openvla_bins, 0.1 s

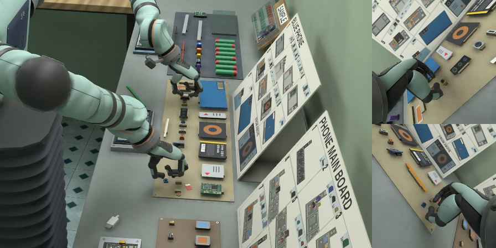R -41 125 1408, -5 86 51, 98 -5 17, 5, tips 15 27 90, 15 53 91, 5 37 62. L 1 -76 1732, -6 85 52, -99 -9 4, 7, tips 14 -25 90, 15 -54 92, 5 -37 62. Base. Camera 853, 5 -86 -52

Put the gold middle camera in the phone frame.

128 128 128 128 128 128 18 128 128 128 128 128 128 128 128 128 128 131 128 127 127 125 24 128 128 128 128 128 128 128 128 128 128 128 128
